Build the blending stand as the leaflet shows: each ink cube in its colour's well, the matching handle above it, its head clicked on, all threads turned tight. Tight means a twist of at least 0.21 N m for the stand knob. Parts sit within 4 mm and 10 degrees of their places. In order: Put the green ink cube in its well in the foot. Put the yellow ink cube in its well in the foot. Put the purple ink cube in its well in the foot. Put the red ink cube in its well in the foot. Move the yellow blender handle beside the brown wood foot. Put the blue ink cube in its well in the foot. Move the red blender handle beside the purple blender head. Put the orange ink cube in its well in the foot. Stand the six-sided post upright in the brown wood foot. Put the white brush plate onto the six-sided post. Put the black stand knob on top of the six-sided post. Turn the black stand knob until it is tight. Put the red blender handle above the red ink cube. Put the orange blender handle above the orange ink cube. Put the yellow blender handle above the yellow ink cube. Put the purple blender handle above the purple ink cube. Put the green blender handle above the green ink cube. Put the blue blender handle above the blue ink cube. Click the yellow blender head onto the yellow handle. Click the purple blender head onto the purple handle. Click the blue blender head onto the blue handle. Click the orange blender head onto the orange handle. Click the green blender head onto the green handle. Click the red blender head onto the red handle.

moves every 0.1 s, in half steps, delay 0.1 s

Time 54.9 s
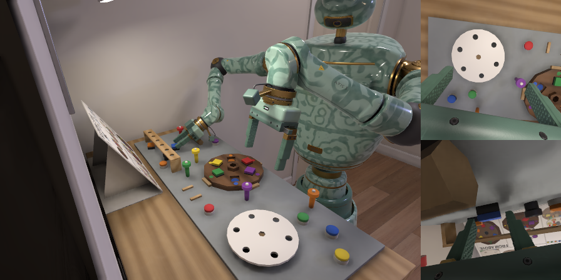C526 R455627499419553476528500404046e510559573 L528577378480598491458500591110e602556373

hold
R506488502
R514468505
R503450502492512497500
R476440493479532495500
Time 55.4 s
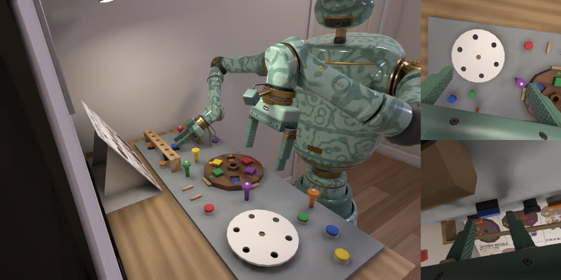C526 R456624500419553476528500404046e510557574 L528577378480598491458500591110e602556373

R455440484470548491500
R448448481467554485500
R466468482469554474500e467512453
R502496482476548461500e470508455
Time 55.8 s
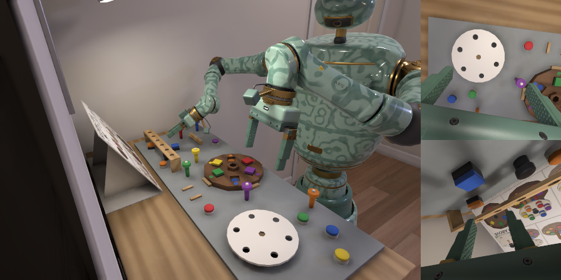C526 R449612497417556491498480402046e507559570 L528577378480598491458500591110e602556373

R544514479485536448500
R579520477491522438500
R589496469493510439500
R585460461493502447500
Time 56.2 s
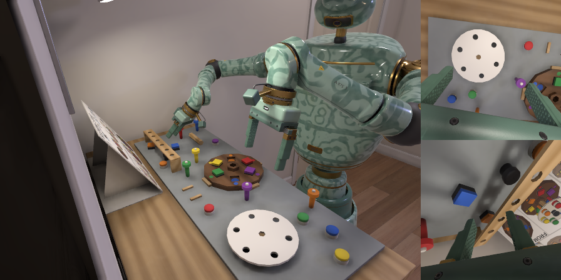C526 R455613493441581502463476410046e502560562 L528577378480598491458500591110e602556373

R569426460495498458500
R551408467499496473500
R540398477502496482500
R534396489506496487500
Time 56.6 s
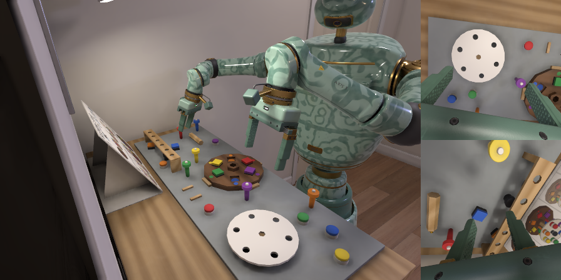C526 R470600485468595500457485411046e499556557 L528577378480598491458500591110e602556373

R529394500510496490500
R528392509513496495500
R524404514514496497500e496428481
R520422514513498499500e504426491 Le500502500
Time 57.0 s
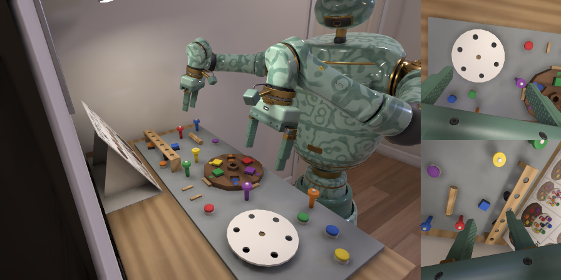C526 R476578485474596505459494409046e496547551 L528577378480598491458500591110e602556373

R512448511508500498500e508444496
R505476506e504474498
R503494502501500498500
R500500500
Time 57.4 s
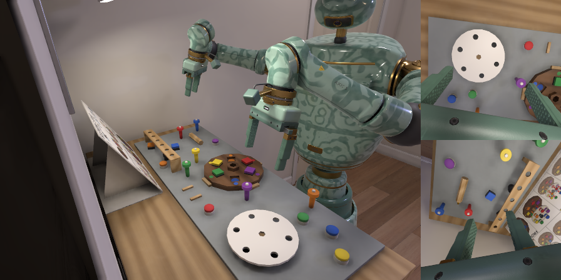C526 R479566487474596511460500408046e497536550 L528577378480598491458500591110e602556373

R500500500
R493500507500498500500
R475500519500494500500
R456500533500482500508e511510530
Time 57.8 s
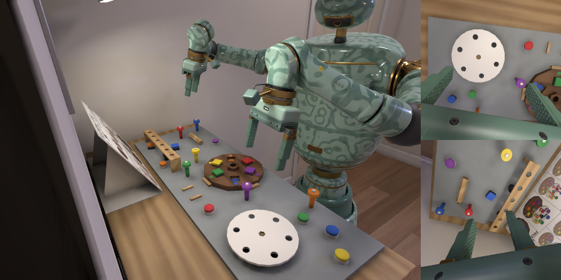C526 R479566487475596511461500408046e497536550 L528577378480598491458500591110e602556373

R439500543499464497500e515516542
R438516540498454499500
R451546532500458500500
R468572522500466500500
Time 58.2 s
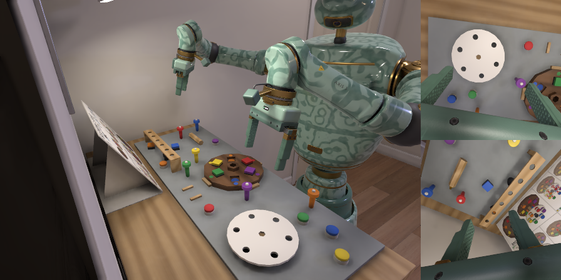C526 R467567495475597504482500402054e499540557 L528577378480598491458500591110e602556373

R481586514499472502500
R488594511501476503500
R489598509501478503500
R490598508499478502500
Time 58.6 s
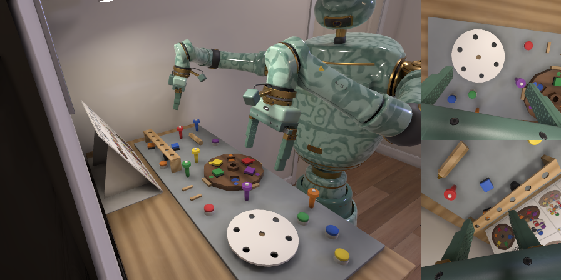C526 R462585498474597499504500400054e502548564 L528577378480598491458500591110e602556373

R491596506499480502500
R490596508499480502500
R490596508499480502500
R491584506499482502500
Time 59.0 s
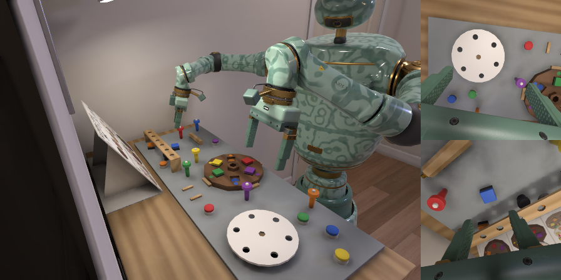C526 R459606499473596495519500402054e505552568 L528577378480598491458500591110e602556373

R493568503499488502500
R494542501
R497518501
hold
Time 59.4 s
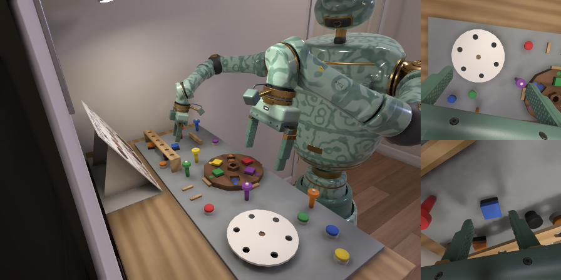C526 R457621500473596492528500404054e505555568 L528577378480598491458500591110e602556373

R503498499
hold
R501506498
R498522496500502500500
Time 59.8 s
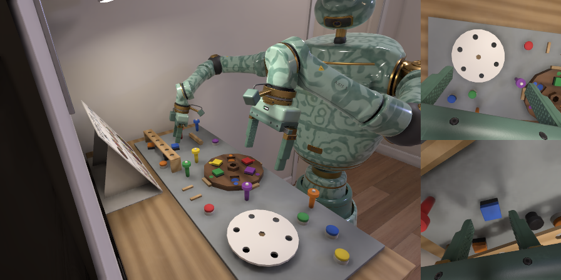C526 R457621500473596492528500404054e505555568 L528577378480598491458500591110e602556373

R495530497
R496530499
R496522499
R497514498
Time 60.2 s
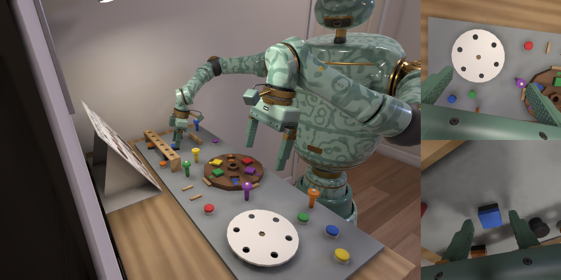C526 R456627500473596493527500404054e504556566 L528577378480598491458500591110e602556373

R498508499
hold
hold
R502498501500500500466
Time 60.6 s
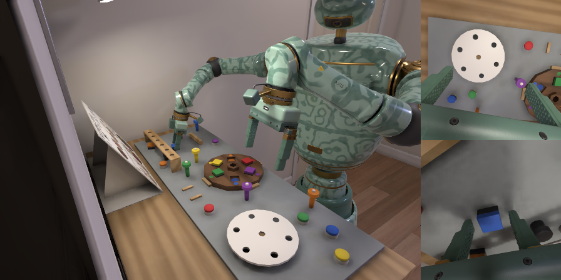C526 R455629499473596493527500404054e503557565 L528577378480598491458500591110e602556373

hold
R500498500
hold
R500494500
R502476501
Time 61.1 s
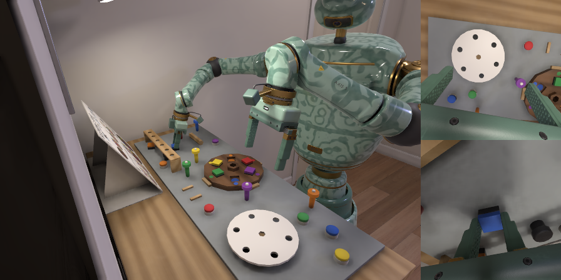C526 R455629499473596493527500404031e503557565 L528577378480598491458500591110e602556373

R503452499500502500500
R506426495
R512412486500504500500
R531424465500506500500
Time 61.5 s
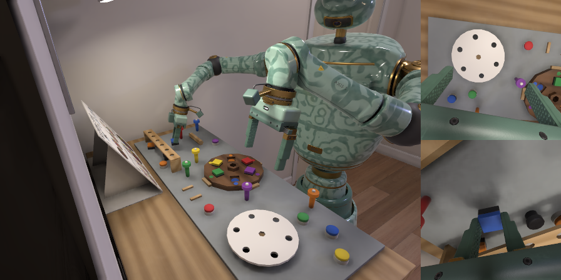C526 R456620499473596493526500404031e504555566 L528577378480598491458500591110e602556373

R550448445501506498500
R562474431501506498500e476496461
R568492423500508500500
R572498421500508500500
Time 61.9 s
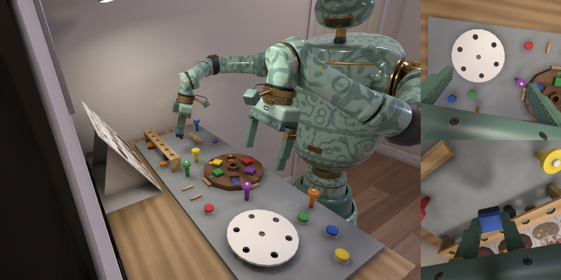C526 R465608489473596494522500402031e501554561 L528577378480598491458500591110e602556373

R570500422498506499500
R570500422498506499500
R570500422500506500500
R570500422500506500500
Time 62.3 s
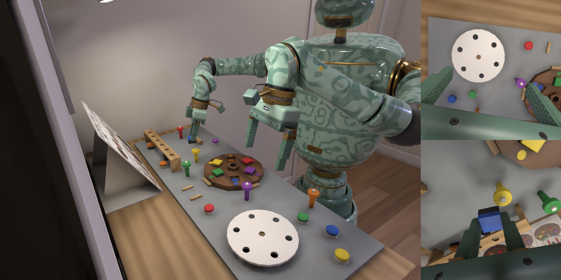C526 R480608472473596495517500401031e495555547 L528577378480598491458500591110e602556373

R570498422500508500500
R570498422498508499500e489486400
R570498422498506499500
R570500422500506500500
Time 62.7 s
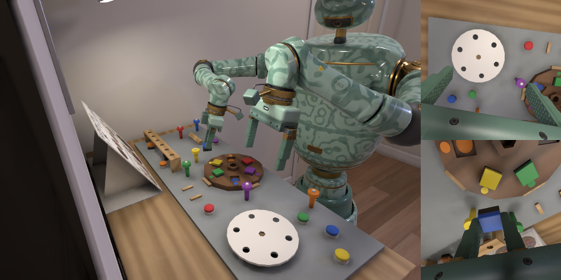C526 R495608455472596497512500401031e491553527 L528577378480598491458500591110e602556373

R569500424500508500500
R569500424498508499500
R567510427498506499500
R548534448500504500500
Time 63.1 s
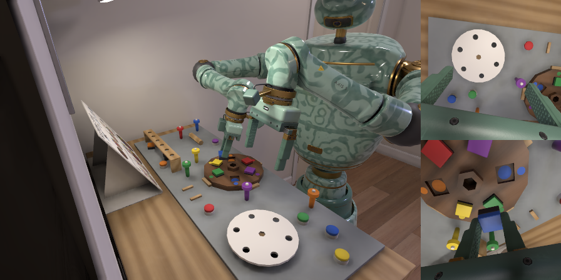C526 R510608439473596498506500400031e493550505 L528577378480598491458500591110e602556373

R526558472500504500500
R510560492
R503546499
R502524501
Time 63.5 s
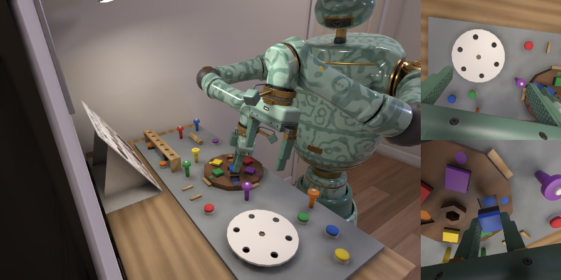C526 R516618431473596500503501400031e496556494 L528577378480598491458500591110e602556373

R502508501
hold
hold
hold
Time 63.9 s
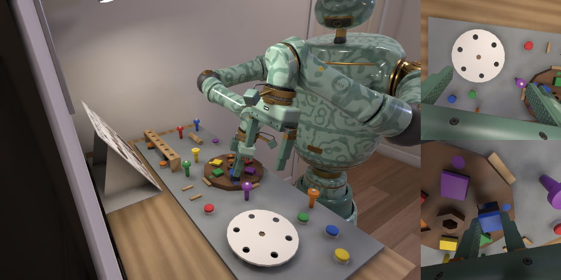C526 R517621431473596499503500400031e496558494 L528577378480598491458500591110e602556373

hold
R502506501
R502514504500502500500
R501518503
R502514501
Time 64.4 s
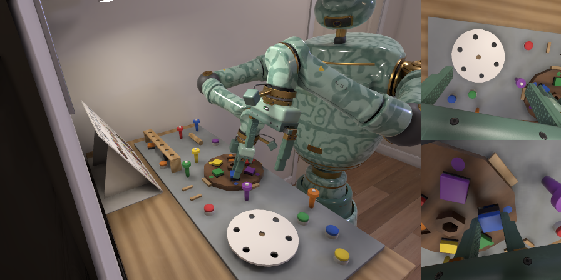C526 R517624431473596499502500400031e496559494 L528577378480598491458500591110e602556373

R502512501
R500510500
R500506500
hold
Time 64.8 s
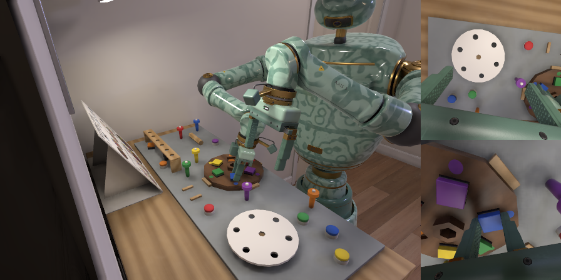C526 R517626431473596499502500400031e497561494 L528577378480598491458500591110e602556373

hold
R502502501500500500515
hold
hold
hold
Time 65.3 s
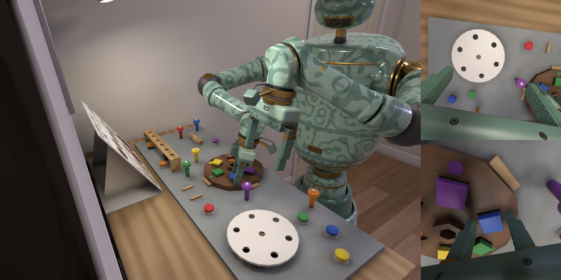C526 R517626431473596500502500400046e497562494 L528577378480598491458500591110e602556373

R502486501
R504464501
R502440508
R494420520500504500500
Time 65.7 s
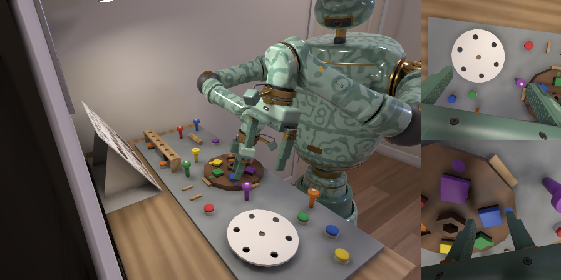C526 R517622432473596499502500400046e496559494 L528577378480598491458500591110e602556373

R480424540500508500508
R463446564500510500500
R451474583500510500500
R446490589501512498500
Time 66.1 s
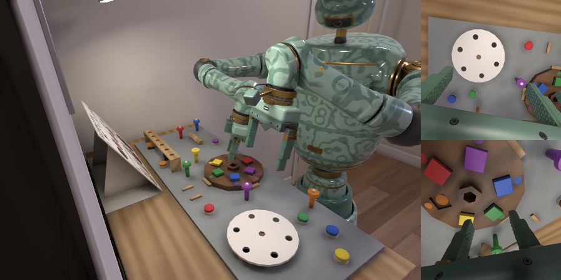C526 R512608442472596500497499400054e493549503 L528577378480598491458500591110e602556373

R447498592501512498500
R447500592502512501500
R445500594502512501500
R445500594502512501500
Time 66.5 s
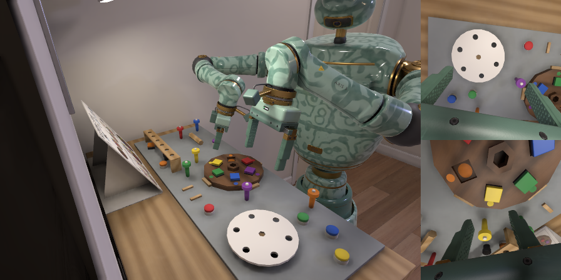C526 R500608461473596502489499401054e490549525 L528577378480598491458500591110e602556373

R447500592500510500500
R447500592500512500500
R448498590502512501500
R448500590503512499500
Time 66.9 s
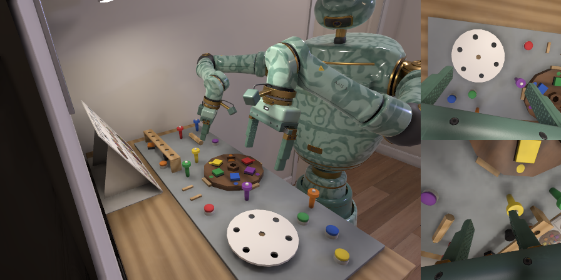C526 R488608480473596504480499402054e495550547 L528577378480598491458500591110e602556373

R448500590503510499500
R448498590500510500500
R447498592499508502500
R447500592502506501500
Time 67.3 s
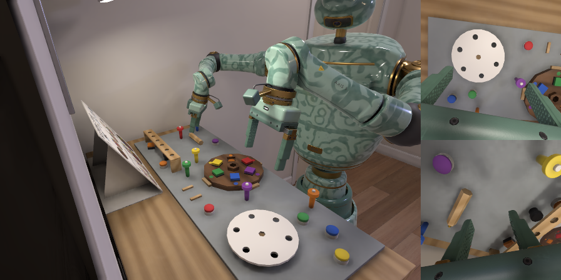C526 R477608499474596507473499404054e503551565 L528577378480598491458500591110e602556373

R446498589502506501500
R447498587502506501500
R454506578502506501500
R465516554499504502500
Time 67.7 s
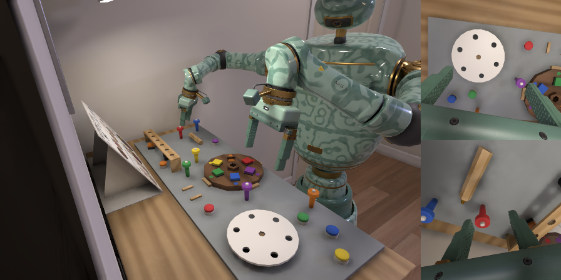C526 R465608518474596508469500405054e512551577 L528577378480598491458500591110e602556373

R478518531
R491508513
hold
hold
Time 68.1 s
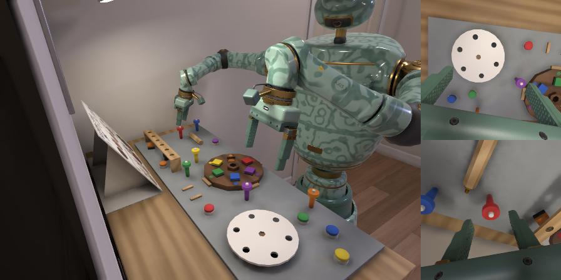C526 R461611524474596508468499405054e515551580 L528577378480598491458500591110e602556373

hold
R497516501
R493530503503502499500
R491534503
R493526503
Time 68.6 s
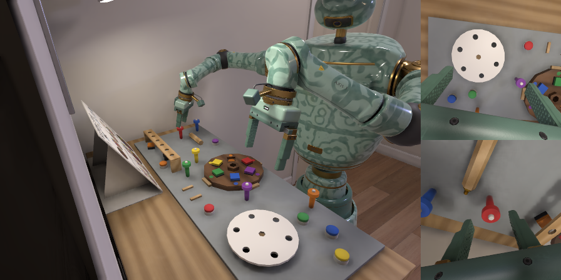C526 R460614524474596509467500405054e514551579 L528577378480598491458500591110e602556373

R496518502
R499512502
hold
R500500500
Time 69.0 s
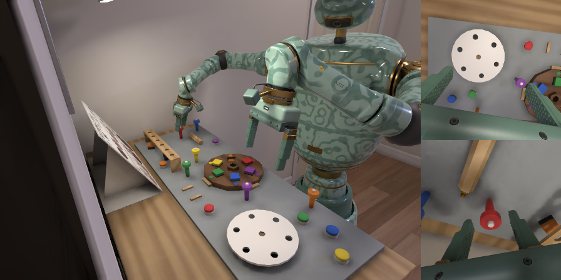C526 R459619525474596510467501406054e513551578 L528577378480598491458500591110e602556373

hold
R500498500500500500466
hold
hold
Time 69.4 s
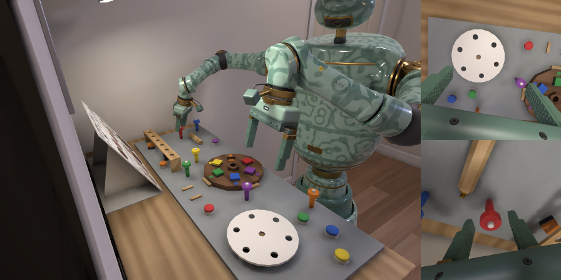C526 R459619525474596510467501406036e513551578 L528577378480598491458500591110e602556373

hold
R503486499
R504462498
R517446485
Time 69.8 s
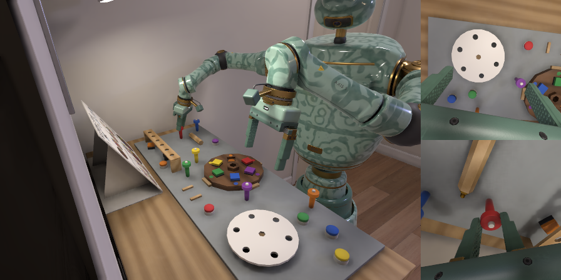C526 R459618524474596510467501406029e513551578 L528577378480598491458500591110e602556373

R540448462
R561462440
R574482427
R581496425
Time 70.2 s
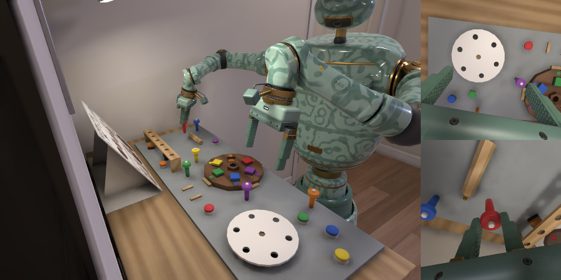C526 R466608517474596510467500406029e513551577 L528577378480598491458500591110e602556373

R583500421
R583500421e455500445
R583502421
R576508428
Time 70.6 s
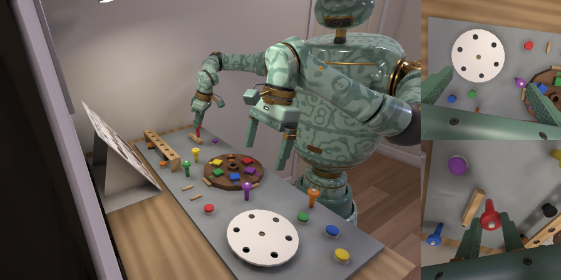C526 R484607501474596510467501406029e505551568 L528577378480598491458500591110e602556373

R566524439
R547536457
R524544480
R508542496
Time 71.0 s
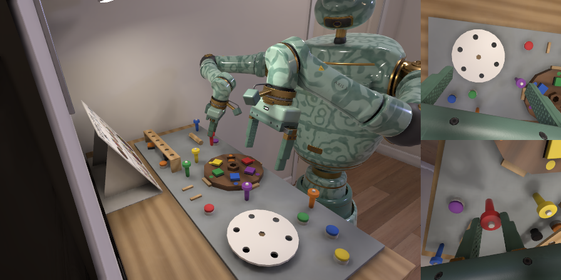C526 R497612488474596510467501406029e497552553 L528577378480598491458500591110e602556373

R502528501
R500514500
hold
hold
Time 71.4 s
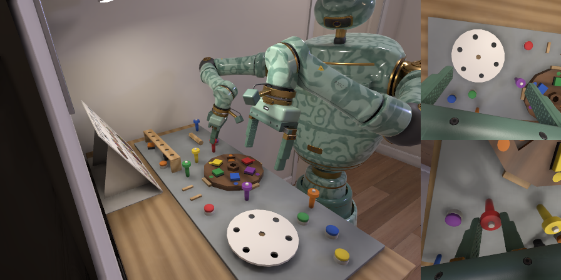C526 R498619487474596510467501406029e496555552 L528577378480598491458500591110e602556373

hold
R502498501499500502517
hold
hold
hold
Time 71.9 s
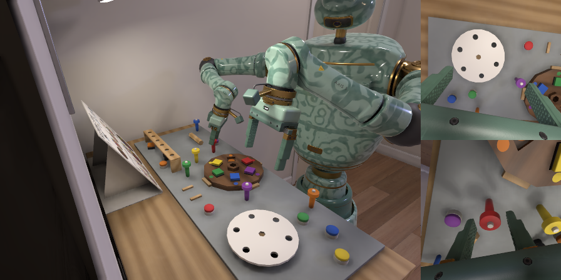C526 R498619487474596509467500406046e496555552 L528577378480598491458500591110e602556373

R502488501
R503466499
R484460509503496507500
R450474524505488521500
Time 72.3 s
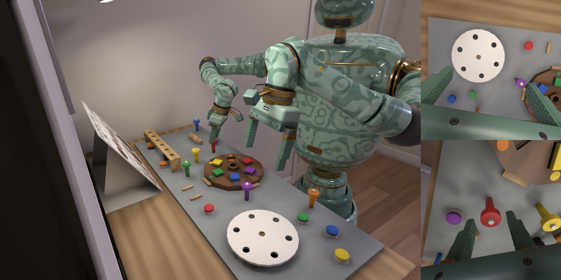C526 R498615487474596509467500406046e496554552 L528577378480598491458500591110e602556373

R419494537507484529500
R402506544508482535500
R397508541507478539494
R401506531508476542500
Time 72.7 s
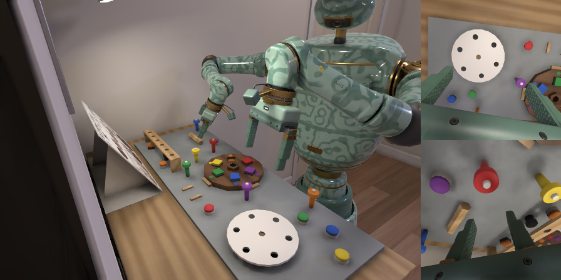C526 R483613494455589510477499403046e500554560 L528577378480598491458500591110e602556373

R410500511508472549500
R424492487507466553500
R432500490505468549500
R427520515500476539500
